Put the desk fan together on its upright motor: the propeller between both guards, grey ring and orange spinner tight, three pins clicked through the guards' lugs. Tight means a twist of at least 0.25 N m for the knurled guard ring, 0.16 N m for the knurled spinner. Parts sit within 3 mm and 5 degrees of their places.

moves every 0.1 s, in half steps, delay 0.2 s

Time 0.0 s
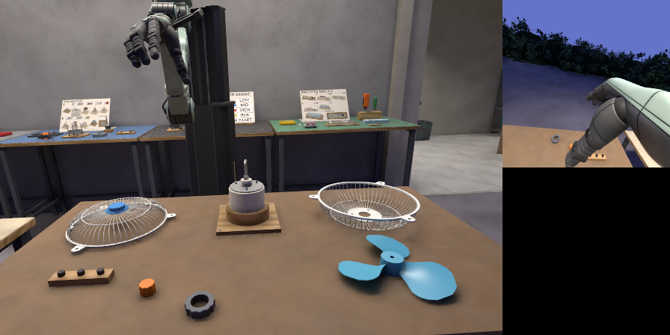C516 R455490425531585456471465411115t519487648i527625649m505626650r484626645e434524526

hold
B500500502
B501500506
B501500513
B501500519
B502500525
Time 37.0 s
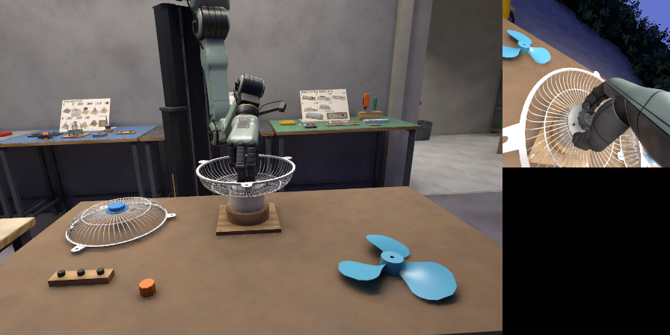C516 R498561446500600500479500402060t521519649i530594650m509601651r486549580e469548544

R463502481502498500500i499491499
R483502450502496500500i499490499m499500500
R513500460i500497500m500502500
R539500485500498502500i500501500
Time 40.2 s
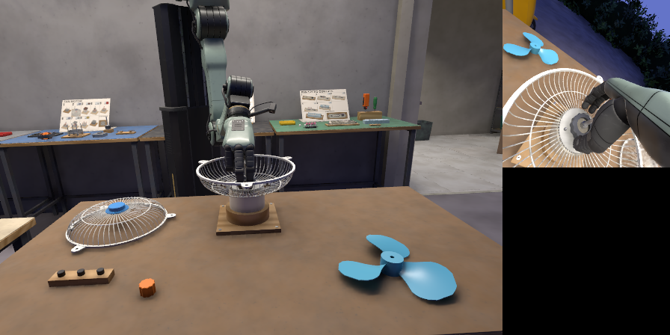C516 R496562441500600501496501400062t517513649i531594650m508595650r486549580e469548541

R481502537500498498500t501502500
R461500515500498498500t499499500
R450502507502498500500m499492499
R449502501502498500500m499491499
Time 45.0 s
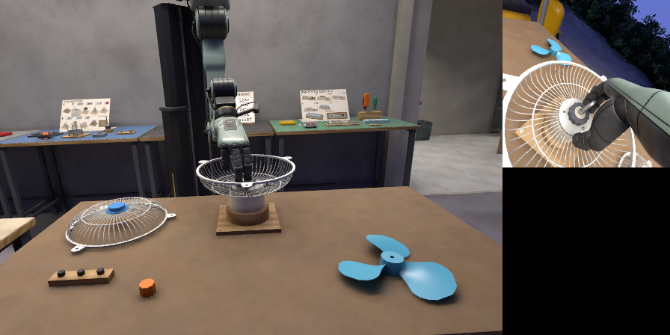C516 R489562445501600500519500402061t520518649i531601650m508594649r486549580e466549548

R539500489i500499500
R547500510500498500500i500502500m500501500
R550498513500496498500
R537498523t507506501
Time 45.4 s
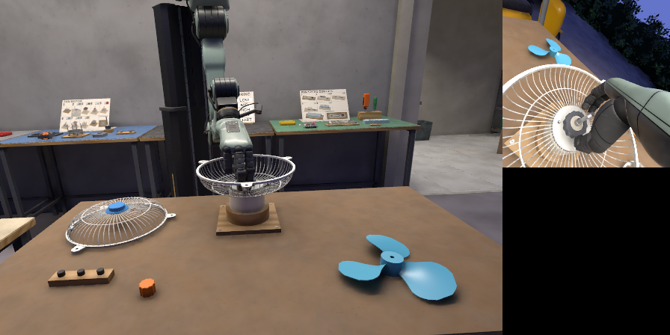C516 R493562440499600501520501402061t514514648i530592650m508594650r486549580e467548541

R509500542498498500500t506507500
R481502539t502503500
R463500514500498500500t499500500
R450500497502498500500
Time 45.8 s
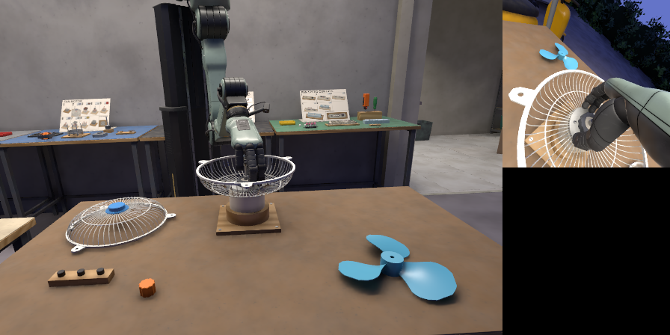C516 R498562445500600500523500403057t521518649i531594650m508595650r486549580e467549545

R443502492502498500500t499499500m499491499
R460502474i498494500m499490499
R491500450502500500500i497490500m500497500
R520500459500498500500i499494500m500501500
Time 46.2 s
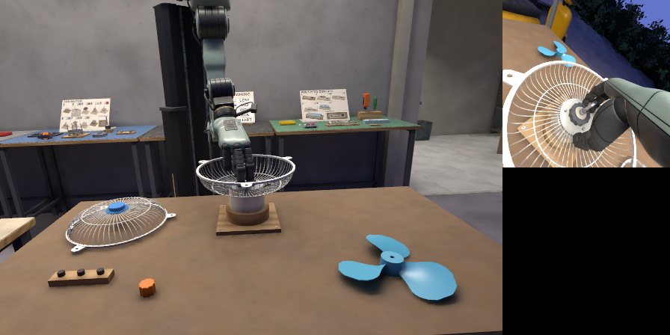C516 R489562445500600500526500403061t520518649i532601650m508594650r486549580e466549547

R538500493500498502500i500499500
R546500514500498502500i501501500m500502500
R552500515498496500500
R534498524t507505500i500501500
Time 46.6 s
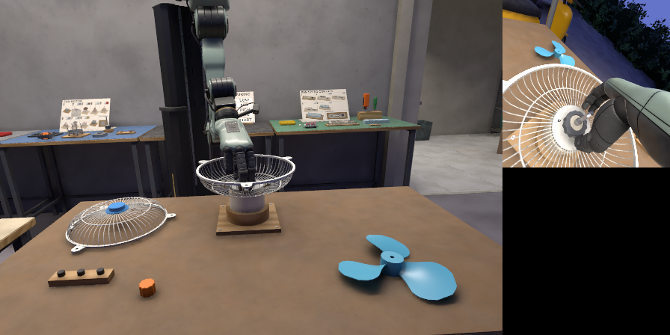C516 R493562440500600501527501404060t514514648i530593650m508594650r486549580e467548540

R504500543500498498500t506507500
R477502537500498498500t502503500
R462500509500498500500t499500500
R452500493502498500500m499494499
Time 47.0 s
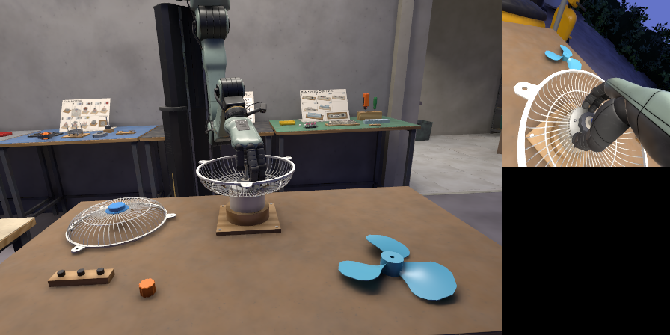C516 R498562446500600500529500404059t521518649i531594650m508598650r486549580e467549545

R445502488502498500500m498490499
R451502469m497489499
R468502441499506504500i497494499m492488498
R487502447m490490499
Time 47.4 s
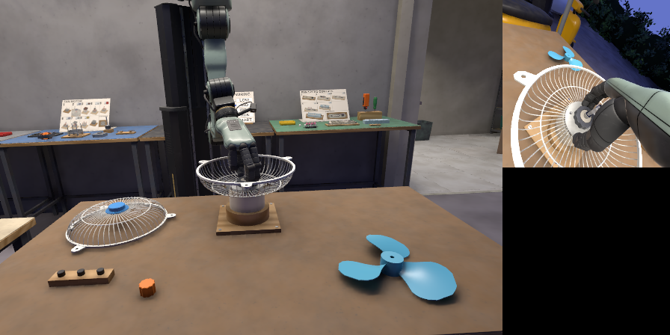C516 R493562446502600501536500407063t520518649i533599650m516601650r486549580e466549546

R526502489500504502500m498500500
R552500517500500502500i500501500m501504501
R559498523500498502500
R539498519498498500500t508504501
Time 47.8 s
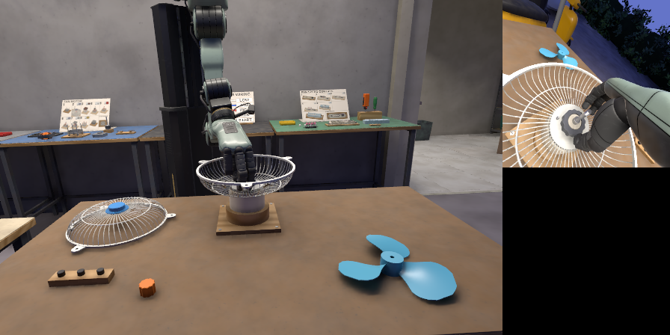C516 R492563439500600501533501406057t515516648i530593649m507591649r486549580e467548539

R505500517t507506500
R483502513t502503500
R477502504t499501500
R480500498t498503500i500497500m500496500
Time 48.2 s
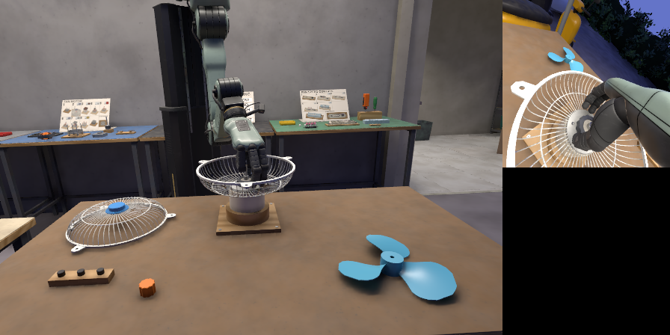C516 R498562444500600500534500406057t521518649i530594649m508594650r486549580e467548542

R486500498t499505500i500496500m500495500
Ri500496501m500499500
R496502499t500504500i500496501
Rt500499500i500496500
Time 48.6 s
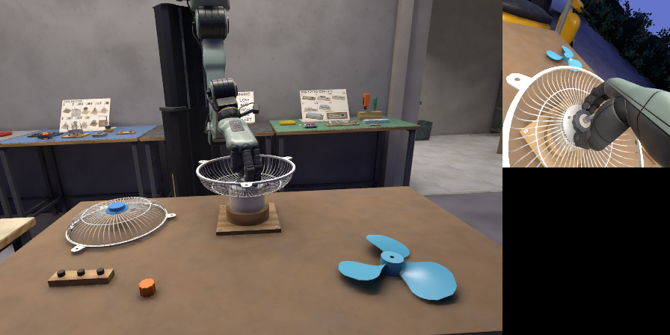C516 R495562443500600500535500406052t520522649i530591650m508594650r486549580e466548544

Ri500494500
Rt500505499i500496499m500496499
Rt500513498i500493499m500493499r500500497
Rt501520496i499490498m499490498r500500496
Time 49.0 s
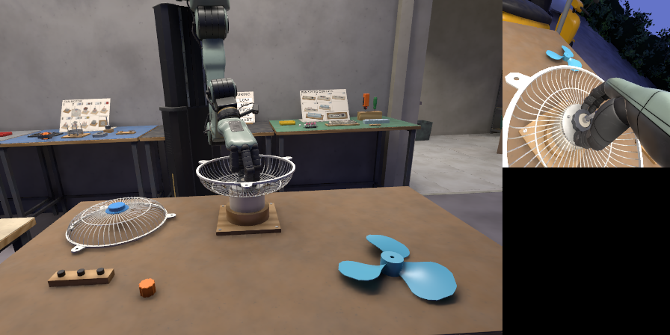C516 R494563443500600500534500406051t520522649i531588651m508594650r486549580e466548544

Rt501520496i499490498m499489498
Rt501520496i499489498m499488497r500500497
R498500502502510500500r500500497
R498500502502526500500r500500497
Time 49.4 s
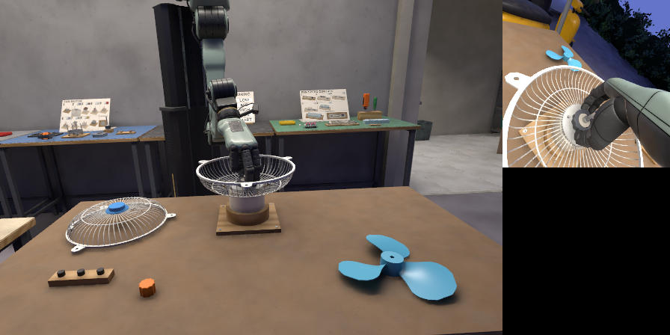C516 R494563443500600499535499406048t520524648i531588650m508594650r486549576e466548544

R500500502502536500500r500501497
R498500502502540500500
R496500501502540500500t508519497m499486497r500501497
R496500501502542500500
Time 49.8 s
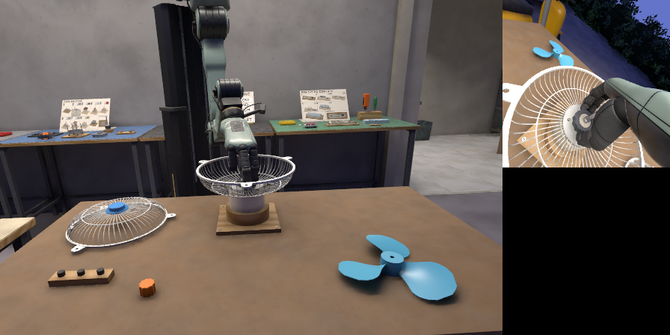C516 R495563444501600500516500401047t514525648i532586650m509596650r486549572e467549545

R498500500500542502500t510519497i497489498m500494499r500501497
R498500500500540502500
R496500499500542500500t511518496i496488497r500502498
R494500499502542500500
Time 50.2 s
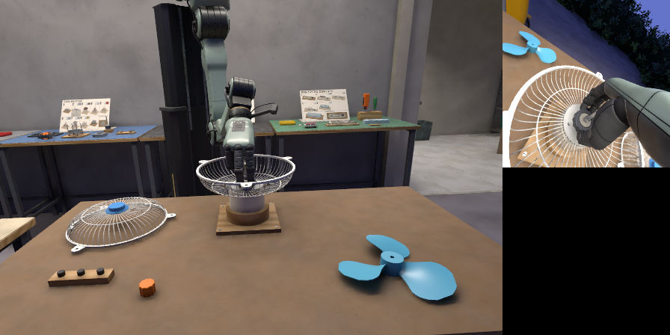C516 R495563444500600500487500401043t515527648i533586650m508590649r486551568e468548545

R494500499502542502500t513518496m500492498
R492500501500544502500t514518496i495490498
R498500502500496500500
hold
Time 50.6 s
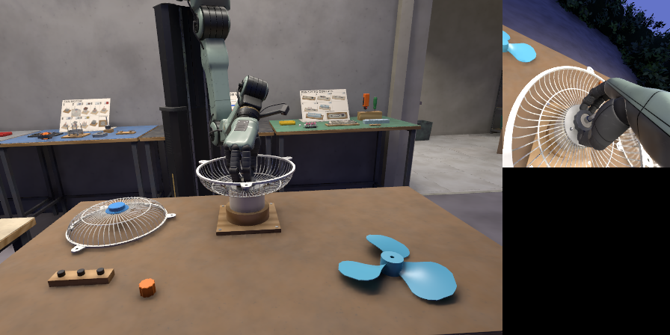C516 R496563443500600500460500408042t513526648i534585649m509591650r486552567e471548541

R493498503
Rt502516497m500492498
hold
R500500500500500500500
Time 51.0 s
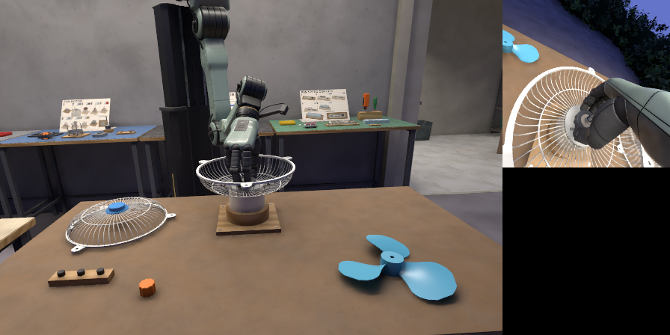C516 R496563443501600500467500406041t524528648i532585650m508591649r486552567e470548542

hold
Rt501516497
hold
R500500500500500500500
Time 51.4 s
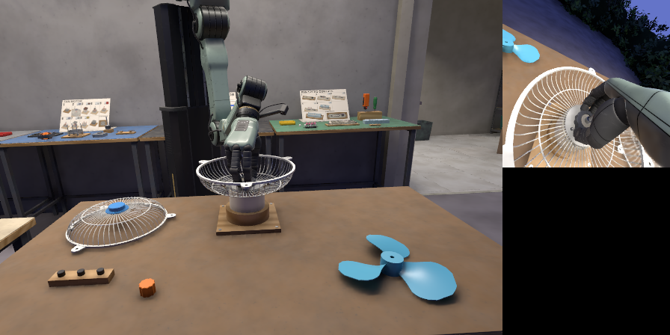C516 R496563443501600500467500406041t523528648i531585650m507591649r486552567e470548542

hold
hold
Rt500516496
hold
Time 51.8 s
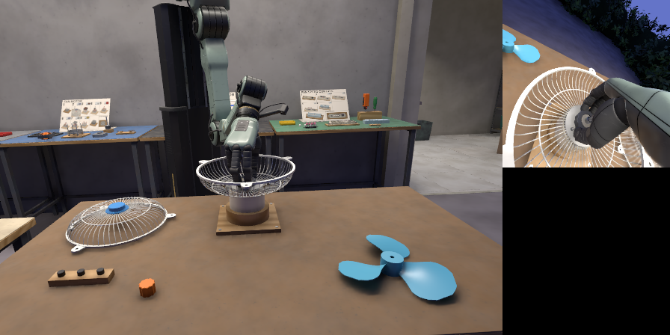C516 R496563443501600500468500405041t523528648i531585650m507591649r486552567e470548541

R500500500
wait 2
Rt499516497i498490498m502492498
Rt499510498i499494499m501495499
Rt500502500i500499500m500499500
Rt501500500i500501500m499500500
Rt500499500m500501500
Ri499501500
Rt500499500i499502500m500501500
Rt500497500i499505500m500504500
Rt499492500i500510500m501507500r500498505
Rt498493500i500511500r500498506
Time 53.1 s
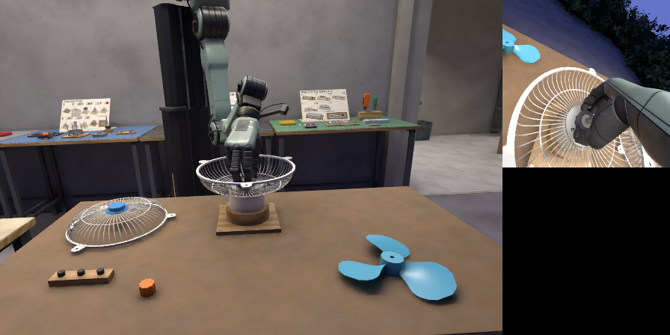C516 R496563443501600500467500405045t522526649i531586650m506593650r486552567e470548541

Ri500511500m501501500r500499506
R489500496i500502500m501498500r500499506
R457496488502498502500t499499500i500498500m501497500r500499506
R446494484502492502500i500497500r500498505
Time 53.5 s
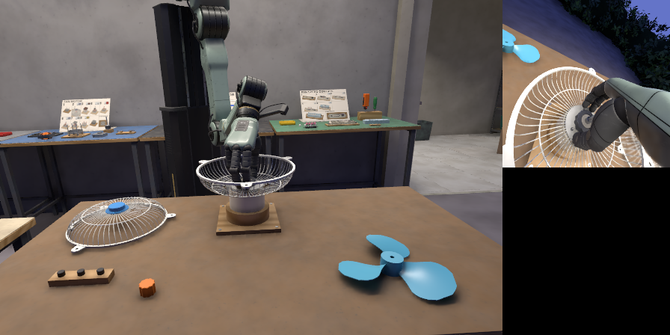C516 R496563443501600500467500405061t521518649i531598650m508598650r486550574e470548541

R488496490500486500500t499501500i500498500m500498500
R532500494498484500500
R551500489498486500500t501504500
R550500495500486500500t505505500
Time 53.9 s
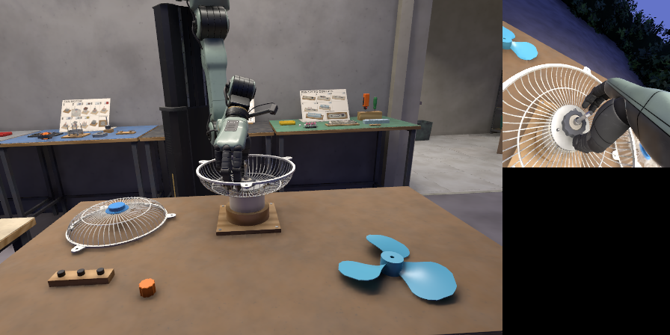C516 R489562441500600501473501404062t518515649i531595650m508596650r486548579e469548541

R534500524500486500500t506508500
R508500546500486500500t505508500
R478500535500486500500t501501500
R458502517500484498500t499498500m500495499
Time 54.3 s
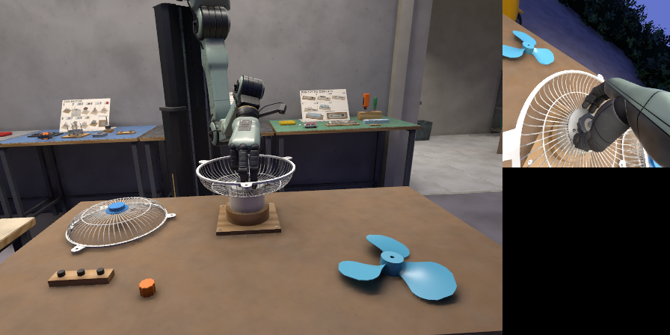C516 R499562444499600500485500401058t520519648i531595650m508598650r486548580e470548541

R448502509500486498500m499492499
R450502497502488500500t499498500i498496500m499491499
R470502466502486500500i497491500m500496500
R499500447500486500500i498492500m500501500
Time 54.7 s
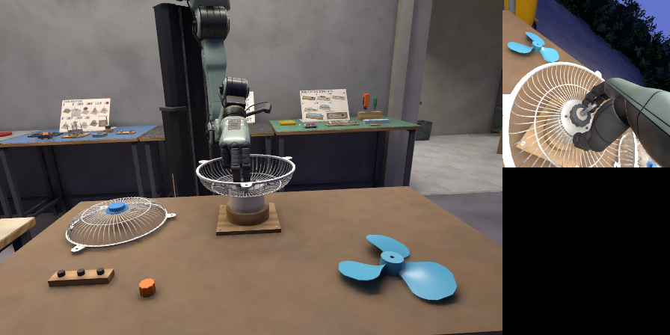C516 R490562446500600500497500400060t520518649i532601650m508595650r486548580e466549548

R528500468500486500500i500498500
R547500500500486502500i501501500
R553500510500486500500i501502500
R548500515498486500500t509504501
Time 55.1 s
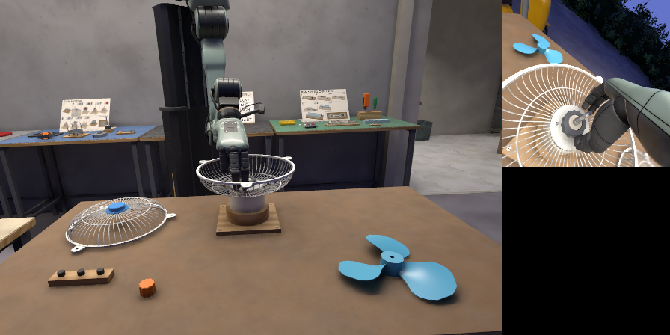C516 R491562439500600501509501400059t513516648i530593650m508594650r486548580e467548541

R521500532498486500500t509506501
R492500545500486498500t504505500
R467500527500486498500t500501500
R455500502500486500500t498499500
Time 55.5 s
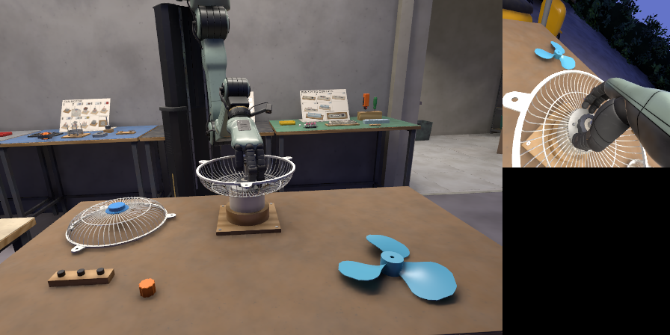C516 R499562444499600500519500402058t521517649i531594650m508594650r486548580e468548544

R447502490502486500500m499492499
R446502482502490502500m497490499
R474502477i497493500m498492500
R508502479i497491500m499499500
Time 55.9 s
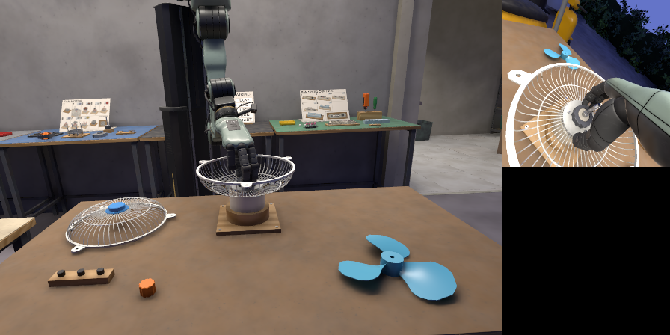C516 R491562445500600500532500405062t520518649i533601650m509596650r486548580e466549546

R529502495i498494499m500502500
R533502506t500502500i500498500m501498500
R521500508500500500500t500505500i501497500m501495500
R507500505i501496500
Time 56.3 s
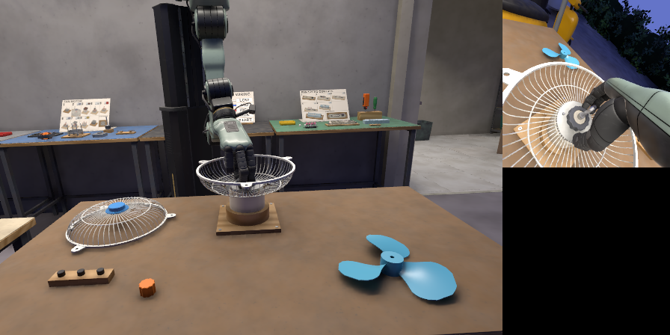C516 R492563443500600500533500405056t520518649i530592650m508593650r486548580e466548543

R505500505t500505500i500495500m501495500
Rt499505500i500501500m501494500
Rt499505500i500501500
Rt500499500m501493499
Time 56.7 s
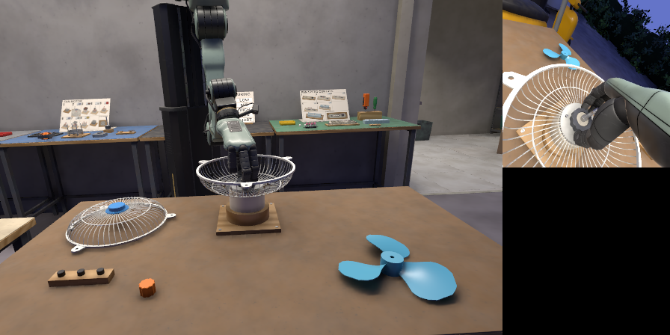C516 R493563443500600500532500405048t520523649i531590650m507591651r486548580e466548543

hold
Rm502493499
Rm502493499
Rt500503499i500499500m501499499
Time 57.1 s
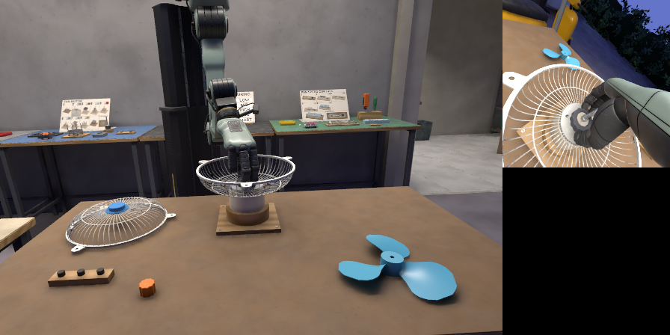C516 R493563443499600500532500405048t519523649i531591650m507587651r486548580e466548544

R506502503500502500500t501511498i500495499m500495498r500501498
R506500503500518500500t501518497i499492499m500492497r500500496
R504500503500532498500t502521496i499490499m500489497
R504500503500536498500m500488496r500500496
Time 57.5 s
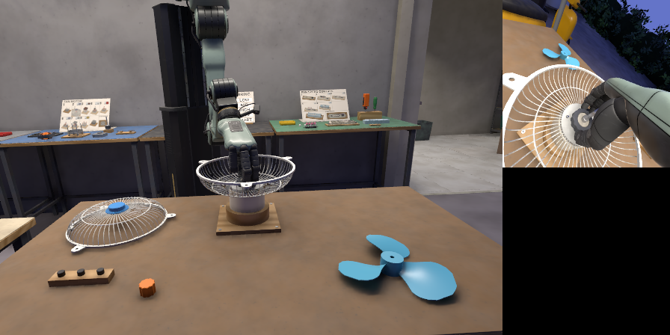C516 R494563443499600500529500404044t519524648i531589650m507586650r486549578e466548544

R502500502500538500500t507520496m500487496r500500497
R502500502502540500500t510520496r500500497
R500500502502538500500t514520496m499485495r500501497
R500500502500528500500
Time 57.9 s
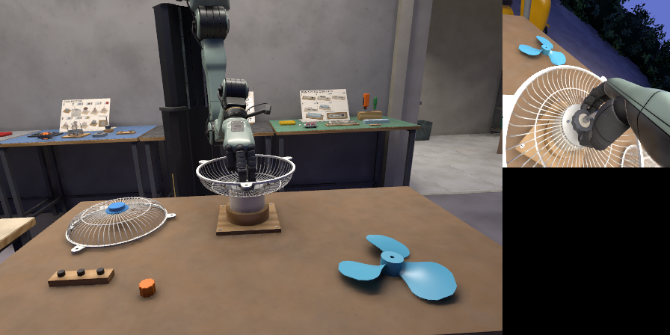C516 R494563443500600500506500400042t511526648i531587650m508587650r486548574e467549545

R502498502500520500500t518520496r500501497
R502498502500518500500
R502500500500498500500t521520497i496492498r500501498
hold
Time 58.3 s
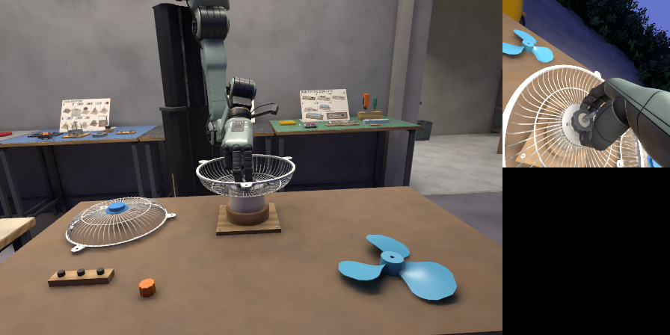C516 R494563443500600500486500401041t509527647i534587650m508587650r486550570e468548544

Ri496492498r500502498
hold
R502500500
R502500500500500500500
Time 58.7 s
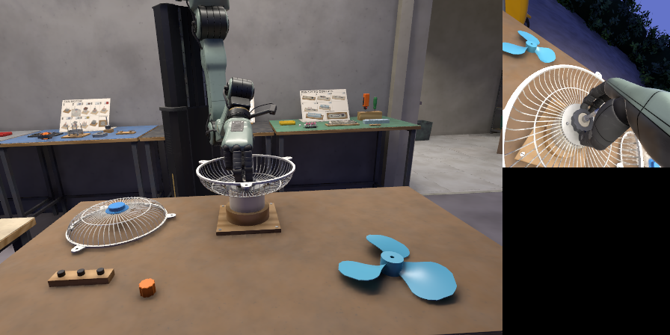C516 R494563443500600500490500400041t510527648i533587650m508586650r486551568e468548545

hold
R502500500
hold
Rt515520496m499487496
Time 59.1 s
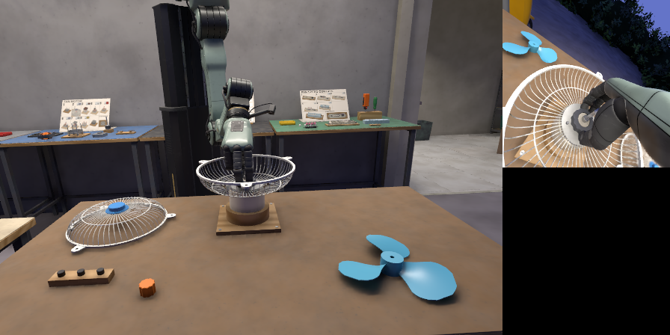C516 R494563443500600500493500400041t511527648i533587650m508586650r486552567e468549545

Rt509509499i498496499m500494498
Rt501500500i501500500m501500500
Rt501499500i500501500
Ri500501500m500501500
Rt502499500
Rt501499500i500502500m500501500
Rt502494500i500505500m500505500r500499501
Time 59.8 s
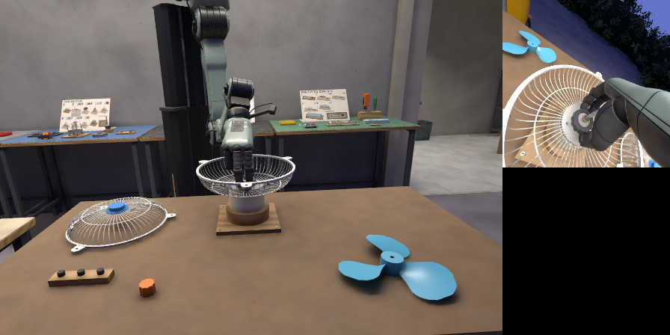C516 R494563443500600500491500400045t510525648i533589650m508588650r486552567e468548545

Rt506493501i499505500m500506500r500498506
Rt507496501i498502500m500504499r500497508
Rt506500501i498499500m500500499r500498508
R500488500500504500500t503500500i499500500m501500500r500499506
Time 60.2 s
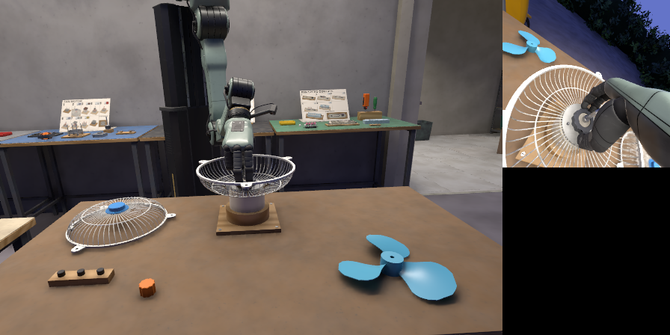C516 R494563443500600500491500400055t513520648i533593650m508593650r486550569e468548545

R500472500500506500500r500500504
R500450500t501499500m500501500
R500428500r500500501
R500428500
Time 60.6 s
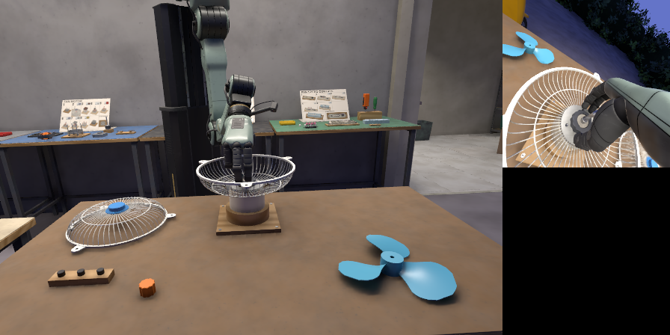C516 R494560443501600500488500401056t518519648i531594650m509594650r486548578e469548543

R500444500
R500466500
R500486500
hold
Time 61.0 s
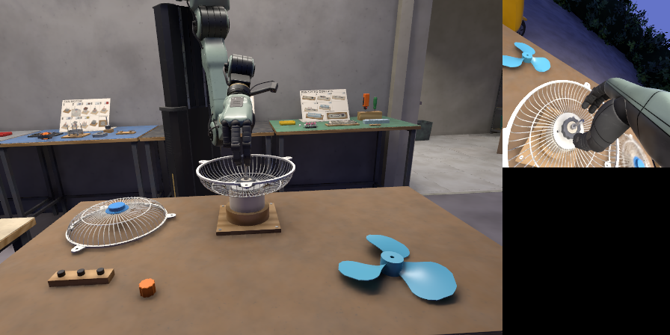C516 R494546443501600499488499401057t519518649i531594650m508595649r486548579e472547534

hold
Ri500501500
Rt500496501i498506502m500493498
Rt500486502i495516502m498475485
Rt500477500i493522500m499462462
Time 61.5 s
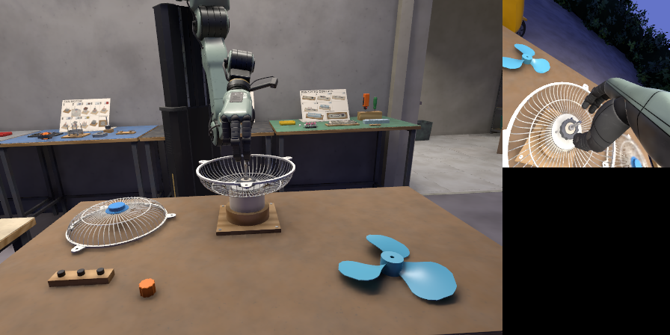C516 R494544443500600500488500401058t519518649i531595650m508594649r486548579e472546532

Rt501476498i493520498m500469454
Rt501484497i494514496m502486464
Ri496507498m501497480
Rm500500491
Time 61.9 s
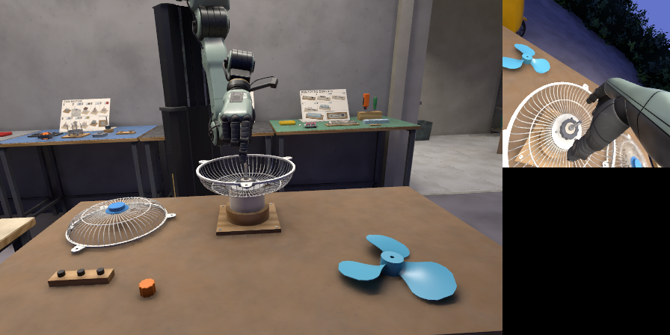C516 R494544443500600500488500401077t519491649i522620650m507553604r486548579e472546532

Rm500500496
Rm500500498
Rt500502501i500496501
R505494495500502498500t500509502i500491502
R514482488499502496500t500512501i500489501
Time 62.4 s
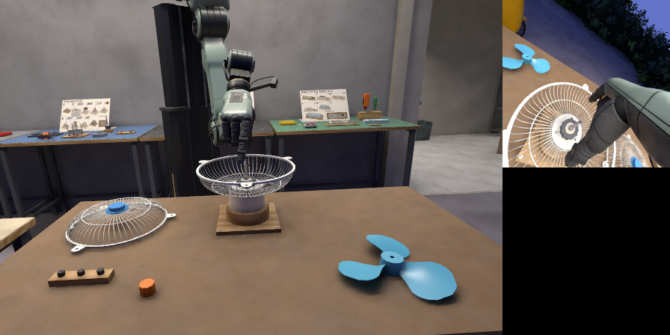C516 R494544443500600500488500401082t520487647i520625648m508552590r486548579e472546532

R532480469497502491500t500513500i500489500
R552488450499506486500t500510500i500490500
R564498436497508481500t500509500i500491500
R572506430495508481500t500510500i500490500
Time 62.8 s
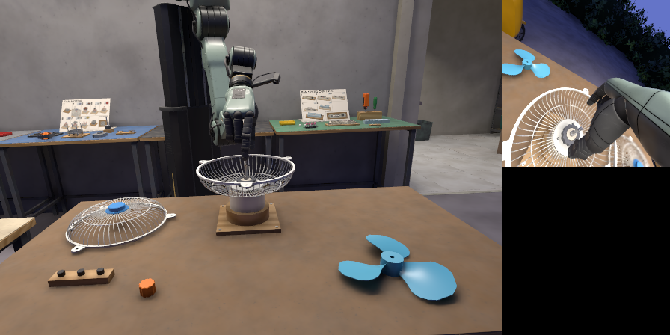C516 R498541440504600499487500401063t520500649i520612650m508552590r486548579e474545528

R574512430496508479500t500510500i500490500
R573514432494508479500t500508500i500495500
R571520432494508479500t500503500i500496500
R569528433494508479500t500503500
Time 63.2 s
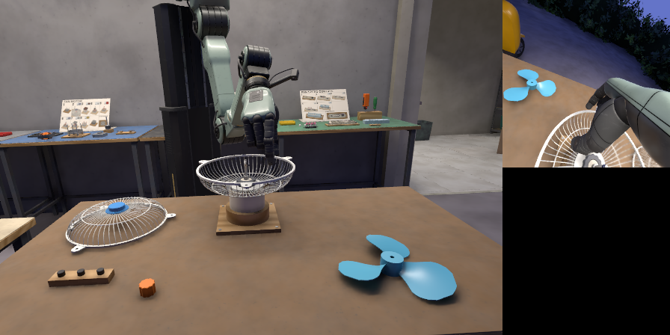C516 R512542427516599497481500402047t520511649i520601650m508552590r486548579e480541518

R566538437493508481500t500503500i500494500m500500499
R566548439493508481500t499500500i500499500m501500500
R564556440491508480500t500503500i500497500m501500500
R561560442491508482500t500500499i500502500m500500501
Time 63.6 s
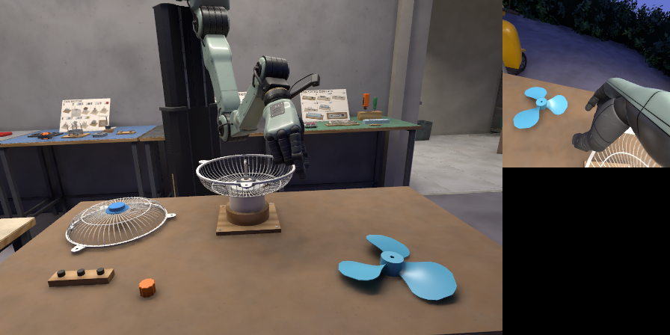C516 R528547412530595493476501403038t520517649i520595650m508552590r486548579e484538512

R561562444491508482500t500499500
R561564444491508482500t500499500
R559562446493508482500
R554556447493508482500
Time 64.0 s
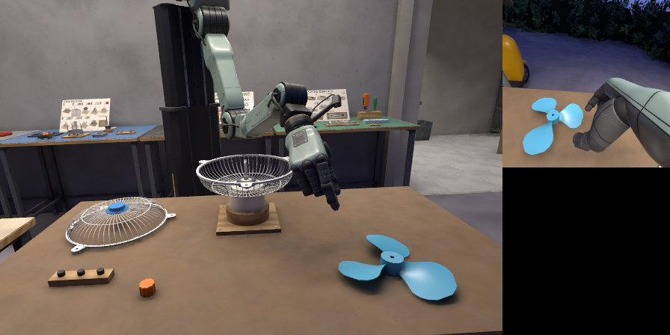C516 R545561397544589487470501405036t520518648i520594650m508552590r486548579e488535508

R544546457492506486500
R532534471494504491500
R519520485
R507508495498502498500
